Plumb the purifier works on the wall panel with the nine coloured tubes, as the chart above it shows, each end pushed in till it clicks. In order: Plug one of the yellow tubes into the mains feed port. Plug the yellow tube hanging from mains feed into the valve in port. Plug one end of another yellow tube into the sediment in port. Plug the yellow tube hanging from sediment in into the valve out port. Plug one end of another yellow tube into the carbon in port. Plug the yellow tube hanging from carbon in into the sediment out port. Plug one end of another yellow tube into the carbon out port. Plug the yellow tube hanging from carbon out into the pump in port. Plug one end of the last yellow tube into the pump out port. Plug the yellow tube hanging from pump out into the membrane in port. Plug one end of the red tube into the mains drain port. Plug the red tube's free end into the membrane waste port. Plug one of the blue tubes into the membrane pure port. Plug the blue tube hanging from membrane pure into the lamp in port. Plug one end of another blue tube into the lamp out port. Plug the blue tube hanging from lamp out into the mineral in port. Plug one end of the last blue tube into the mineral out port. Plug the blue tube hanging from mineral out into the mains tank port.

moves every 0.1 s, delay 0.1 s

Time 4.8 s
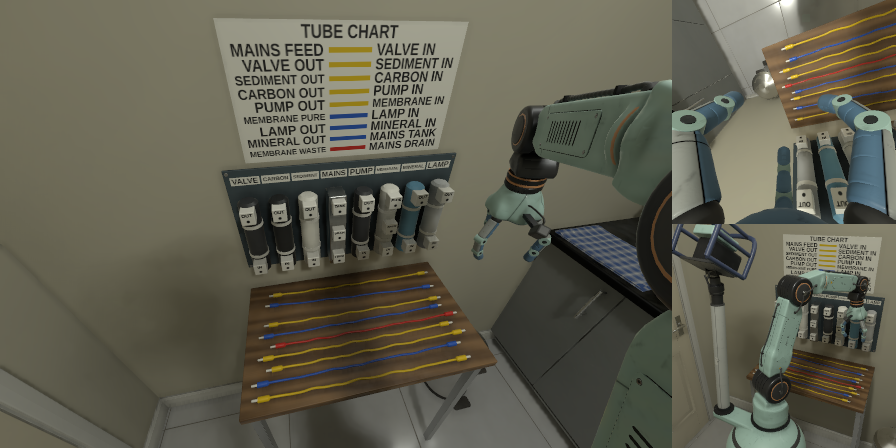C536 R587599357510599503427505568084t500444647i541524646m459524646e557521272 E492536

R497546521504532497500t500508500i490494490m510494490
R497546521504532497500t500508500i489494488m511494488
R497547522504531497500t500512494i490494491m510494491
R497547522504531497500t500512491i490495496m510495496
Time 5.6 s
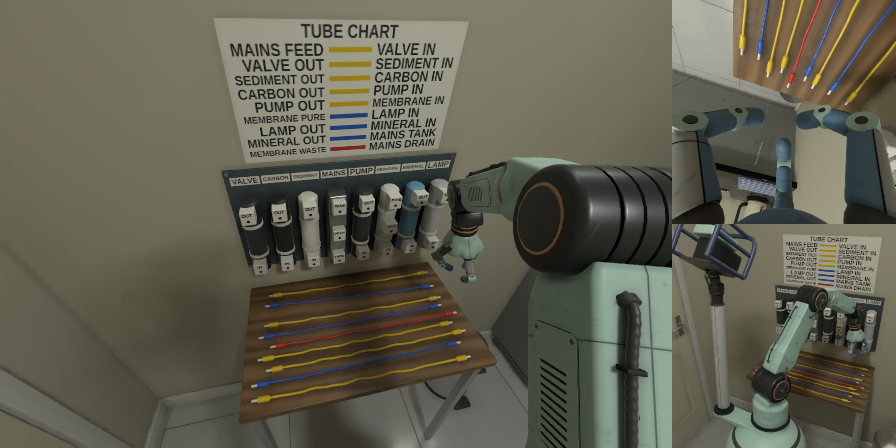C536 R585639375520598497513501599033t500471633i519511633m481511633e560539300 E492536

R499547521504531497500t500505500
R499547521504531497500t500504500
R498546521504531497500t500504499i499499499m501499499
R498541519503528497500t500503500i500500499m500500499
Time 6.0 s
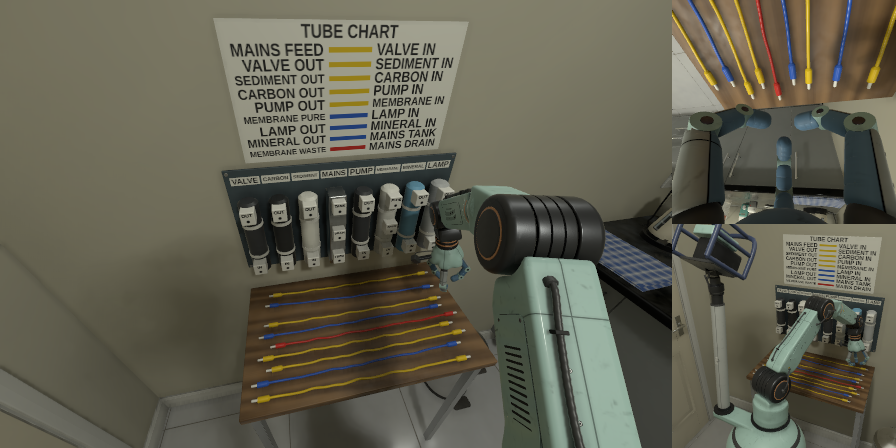C536 R584660384522597492556494582027t500477633i518511633m482511633e560556314 E492536

R500535516503523498500t500502500
R500525511503517498500
R500515506502511499500
R500507503
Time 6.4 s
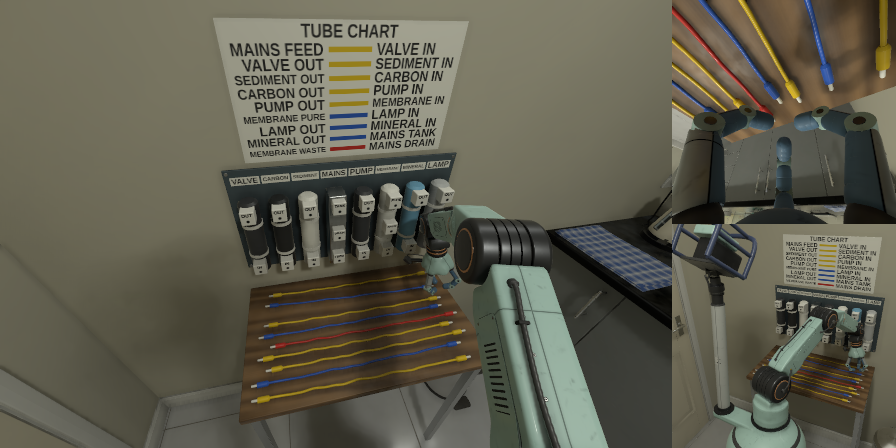C536 R584671389522597488576491564026t500479633i518511632m482511632e561568321 E492536

hold
R500500500500500500500
hold
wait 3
R498507500
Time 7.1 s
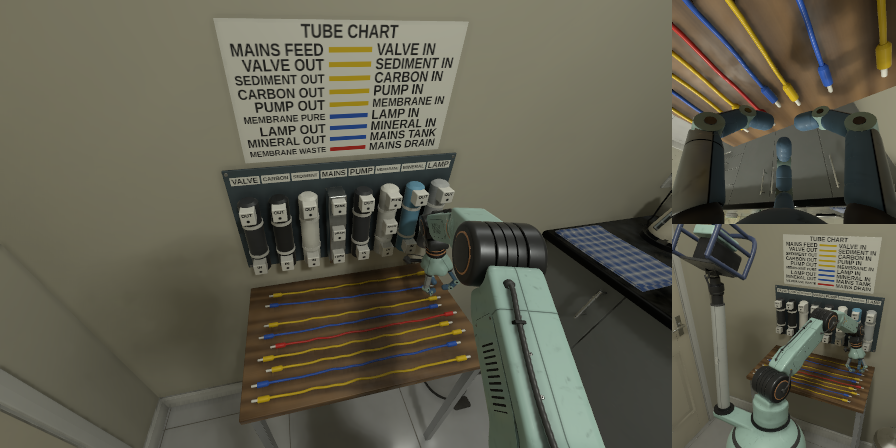C536 R584672390522597488577490563026t500479633i518511632m482511632e561569321 E492536

R496516500
R493524499
R492528499
R494527499
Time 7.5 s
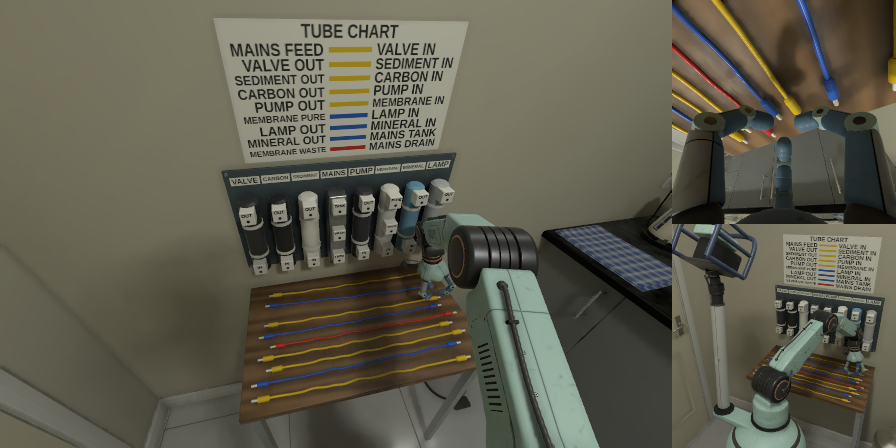C536 R582681389522597488577491563026t500479633i518511632m482511632e560574323 E492536

R496522500501500500500
R498516500
R499509500
R500505500
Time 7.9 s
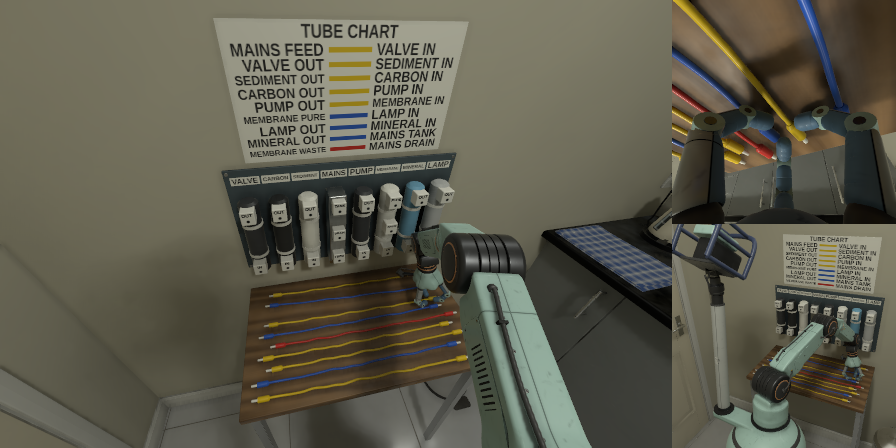C536 R581688389522597489577490563026t500479633i518511632m482511632e560578325 E492536

hold
hold
hold
hold
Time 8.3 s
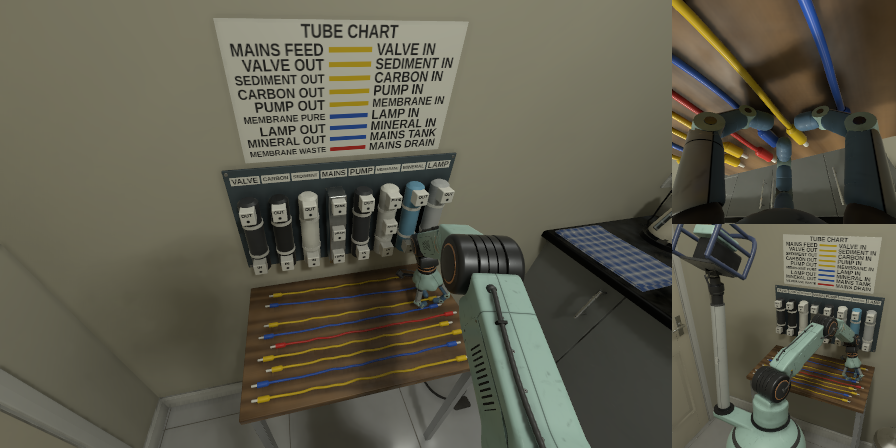C536 R581689389522597489577490563026t500479633i518511632m482511632e560578325 E492536

hold
R500501500
hold
R500502500t500500499
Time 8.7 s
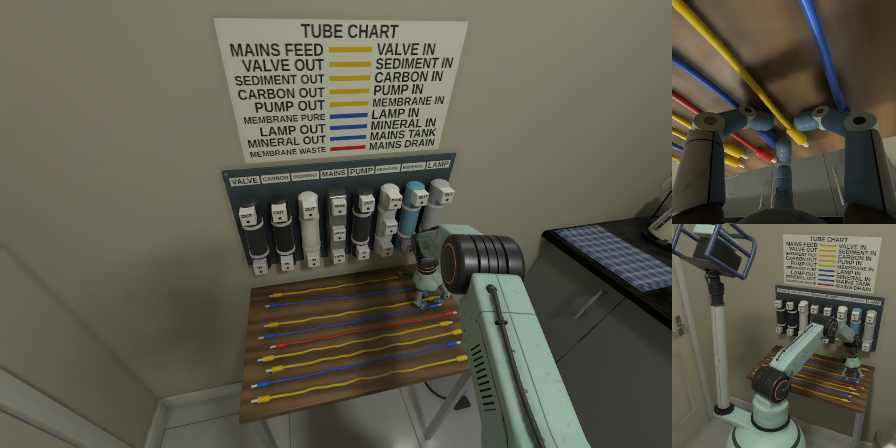C536 R581689389522597489577490563026t500479633i518511632m482511632e560578325 E492536

hold
R500502500i500500501
R500500500
hold
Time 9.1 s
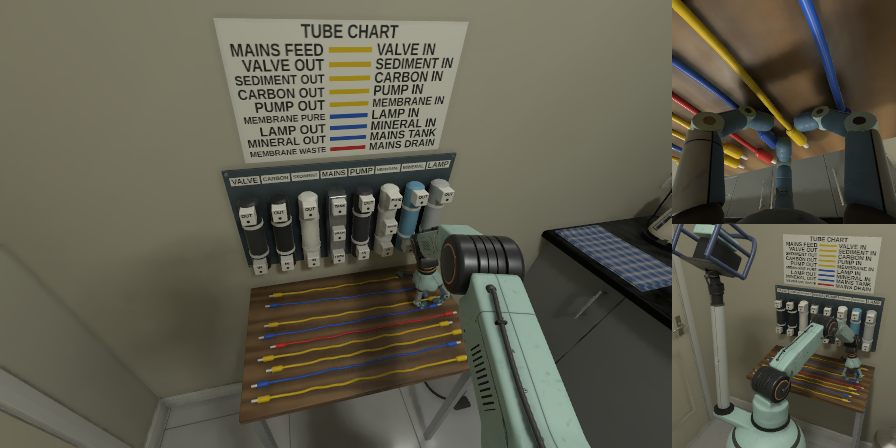C536 R581689389521597489577490563026t500479632i518511632m482511632e560578325 E492536

Rt500500501
hold
Ri501500500
hold
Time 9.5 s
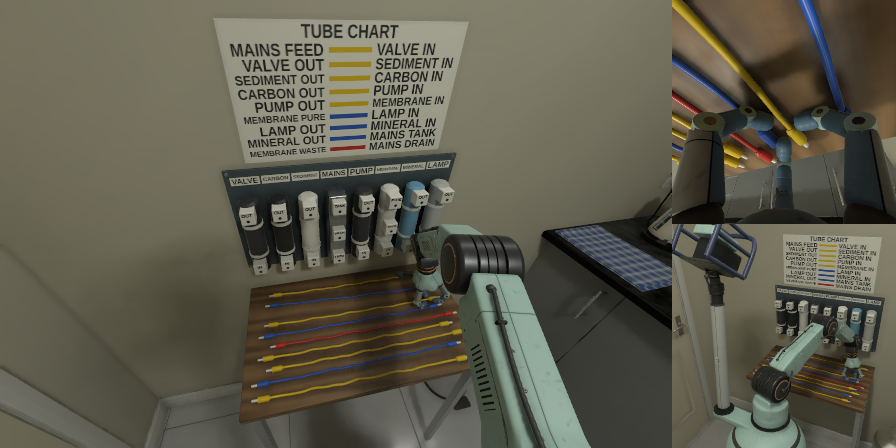C536 R581689389522597489577490563026t500479633i518511633m482511632e560578325 E492536

R501501500t500505500i496497500m503498500
R502501500m504498500
R503501500t500505500
Rt500504500i496498500m504498500
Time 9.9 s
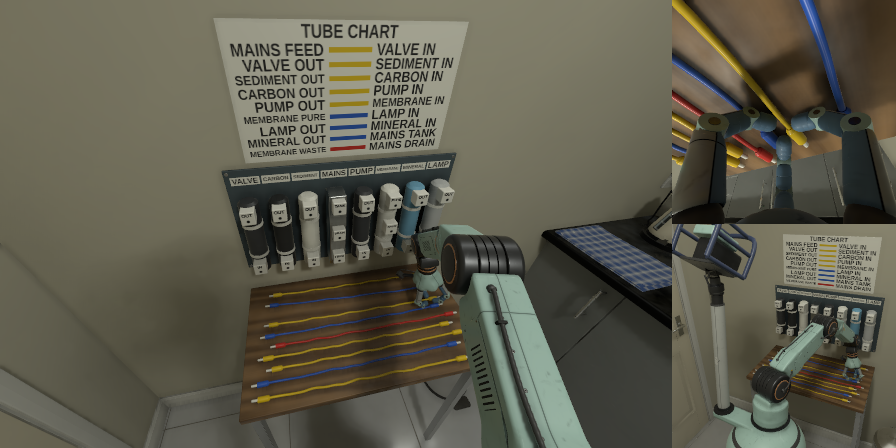C536 R581689389522597489577490563018t500483633i515508633m485509632e560579325 E492536

R501501500t500504500i496498500m504498500
Rt500504500i500501500m500500501
Rt500505500m499501500
Rt500505500
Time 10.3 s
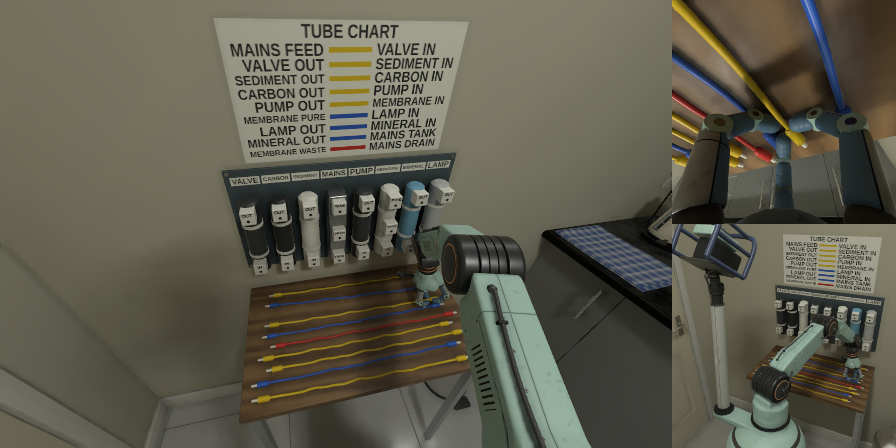C536 R581689389522597489577490563013t500488633i514508633m486508633e560579325 E492536

Rt500505499
R500501500t500505499
Rt500505499
Rt500505500
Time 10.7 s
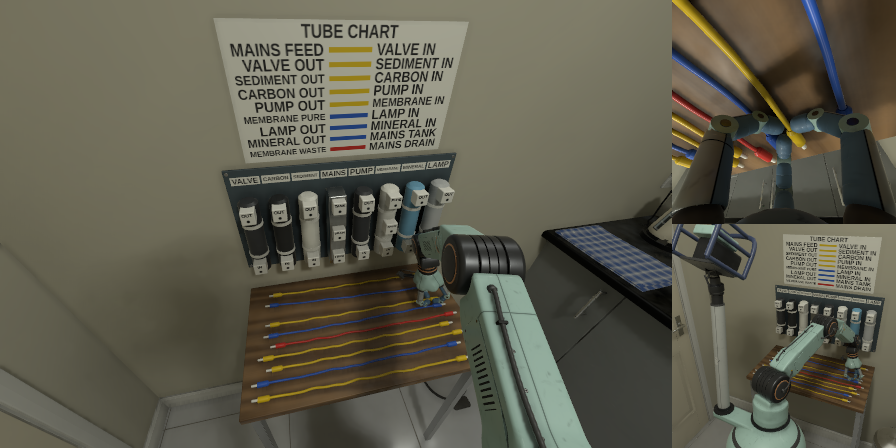C536 R581689389522597489577490563011t500493633i514509632m485509633e560578325 E492536

Rt500505500
Rt500506500
Rt500505496i494495496m507496496
Rt500516485i480486482m522487482
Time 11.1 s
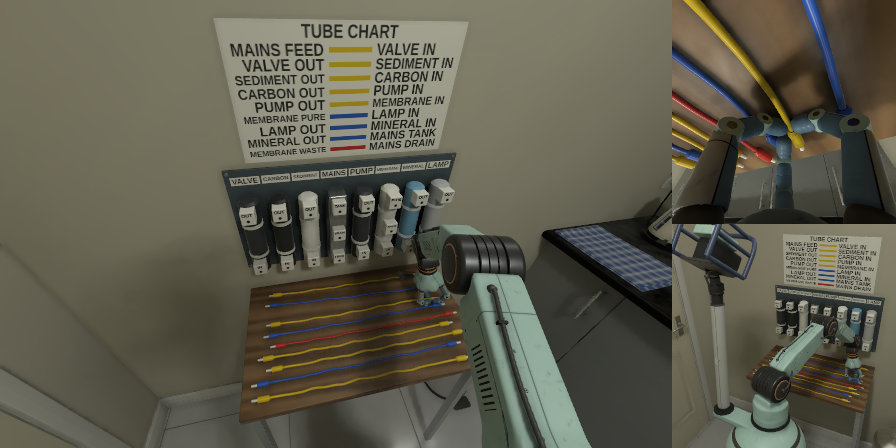C536 R581689389522597489577490563008t500497634i513510632m486508632e560578325 E492536

Rt500523474i470480466m530483467
R500501500t500521479i473482472m524487476
Rt500517485i478484479m520489481
Rt500514489i482486485m516491486
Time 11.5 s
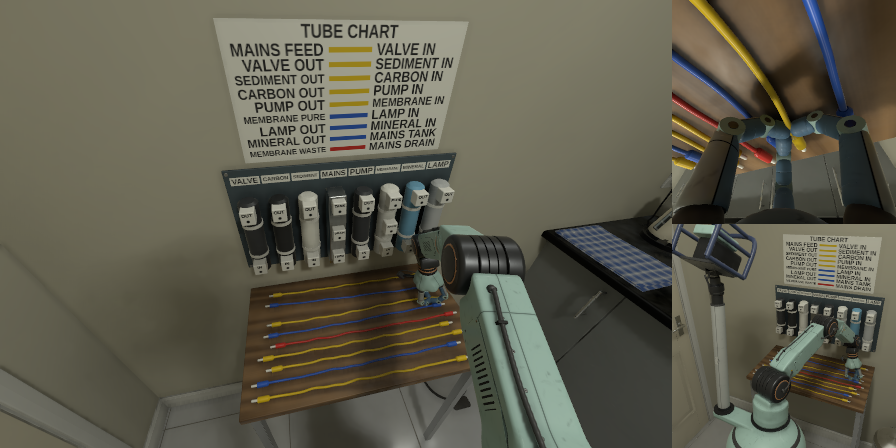C536 R581690389522597489577490563001t500499631i511510630m491504630e560579325 E492536

hold
R500499500i481485484
R500497500t500515487i480485483m517491484
R499494500t500516486i479484481m518490482
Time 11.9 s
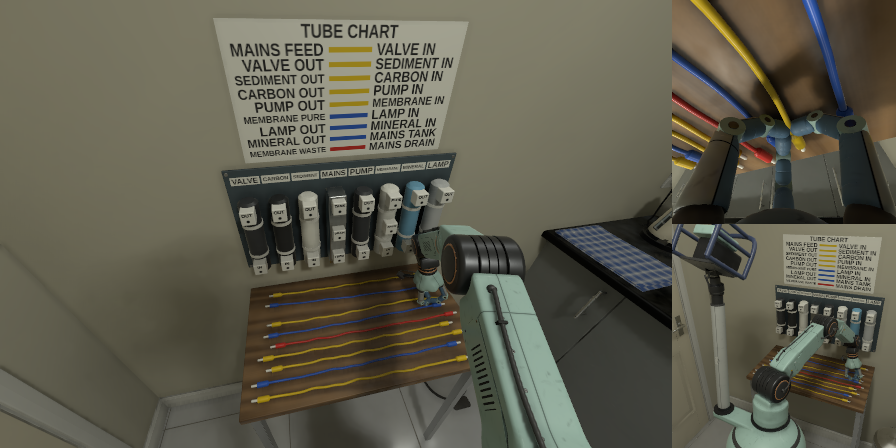C536 R581689389522597489577490563001t500499632i511510631m491504631e560578325 E492536

R496490499500498500500m519490481
R491485497500494500500t500517485i478484480
R483480494501488500500t500518484i477483479m520489480
R475478492501482500500i477483478m521489479
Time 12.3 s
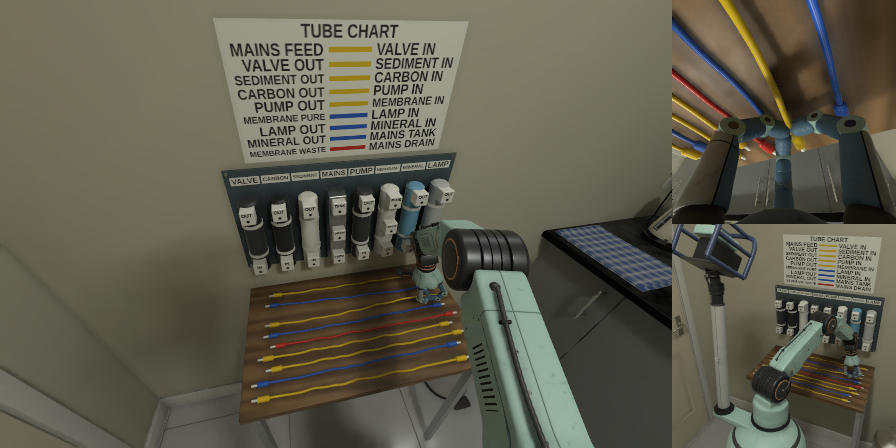C536 R577683388523597492570490570001t500499631i511510631m491504631e557571322 E492536

R467478490501477501500t500518483i476482477m521488478
R462478488502473501500t500520481i474481474m523487475
R459477487502471501500t500522478i472480469m525486470
R459477488502471501500t500524474i470479464m528485465
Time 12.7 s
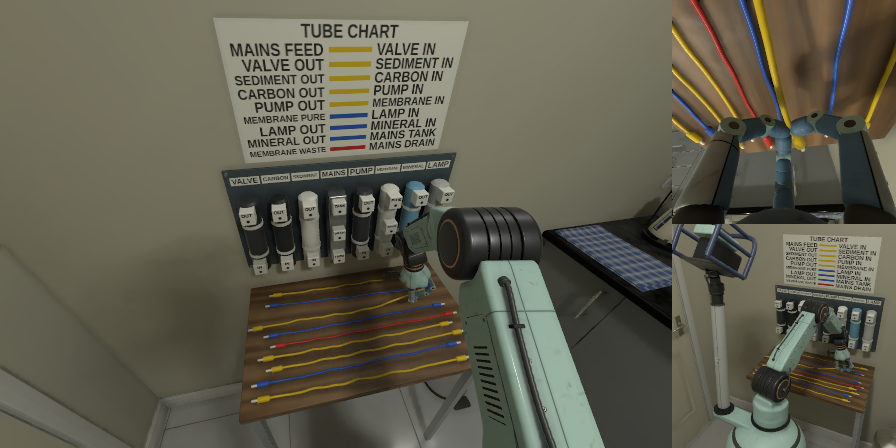C536 R562673383523597504538488592000t500499631i510510631m492504631e549556314 E492536

R459478490502472501500t500526471i469478459m529484461
R459478491502471501500t500525472i469478460
R459479493502471501500i469477460m529483461
R458480496502471502500
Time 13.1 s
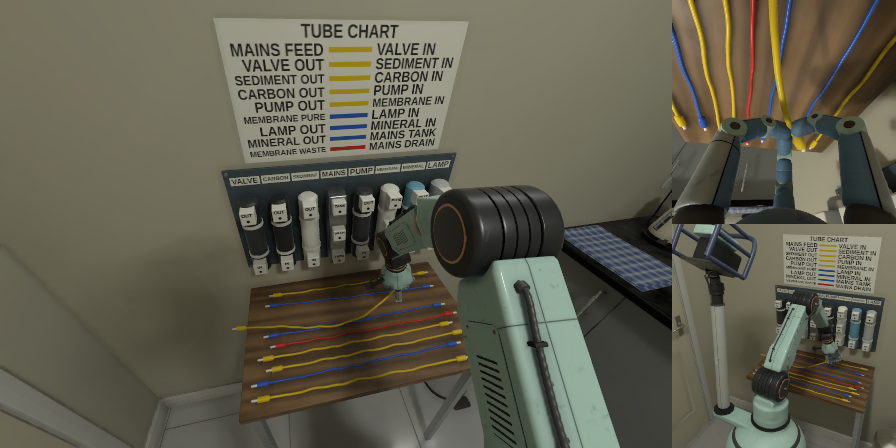C536 R543664380517597517496484599000t500500631i510511631m492505631e542544305 E492536

R458481499502471502500
R458481501502471501500
R456482502502471501500
R456483503502471501500
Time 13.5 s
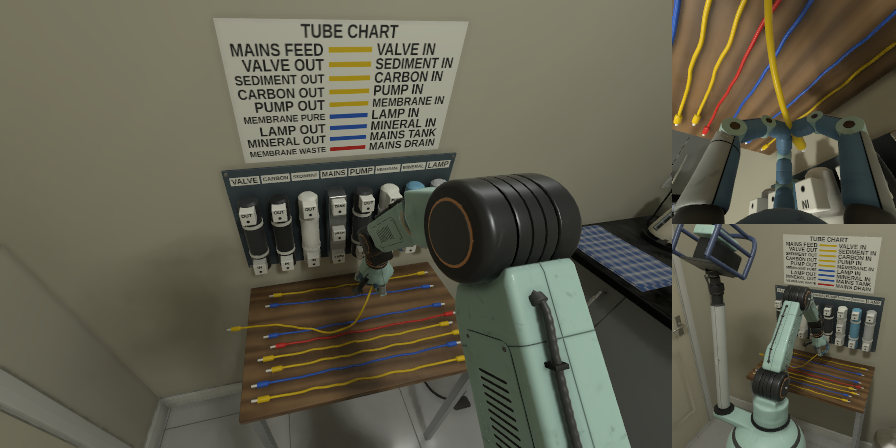C536 R524655380506597525455481587000t500500631i510511631m492505631e538539299 E492536

R461484503502474501500
R467487503502478501500
R475490502501483501500
R483493501501489501500
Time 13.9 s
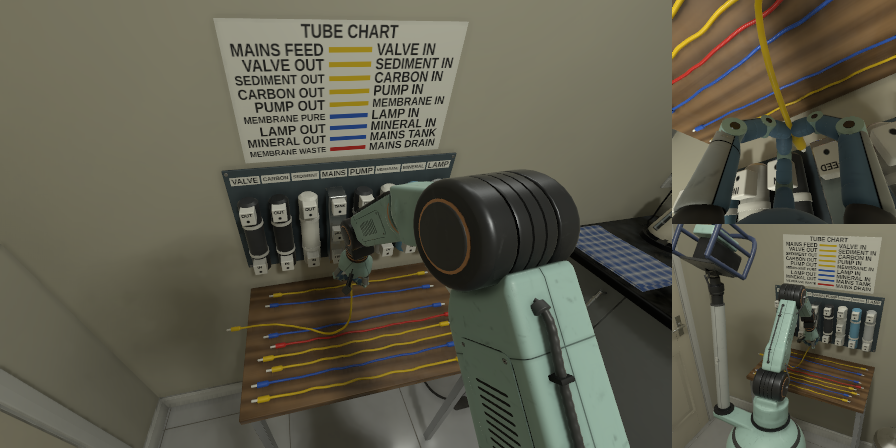C536 R510649381497596528429478567000t500500631i510511631m492505631e534538297 E492536

R491497501501495501500
hold
R500500500
hold
